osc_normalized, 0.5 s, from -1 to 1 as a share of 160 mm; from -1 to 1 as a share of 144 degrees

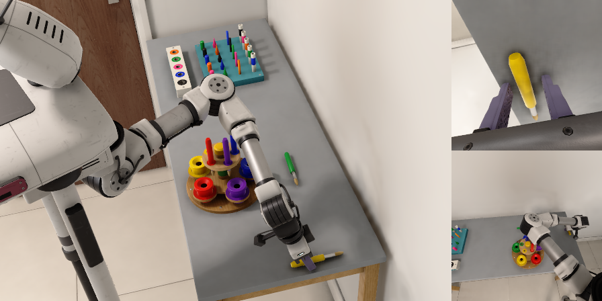R 611 -299 16, 32 -12 -94, 34 94 -1, 40. Base. Camera -19 -1097 1334, 35 66 -67, 83 -54 -10

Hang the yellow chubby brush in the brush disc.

[-0.001, -0.002, -0.002, 0.000, 0.000, 0.000, 0.85, 0.000, 0.000, 0.000]
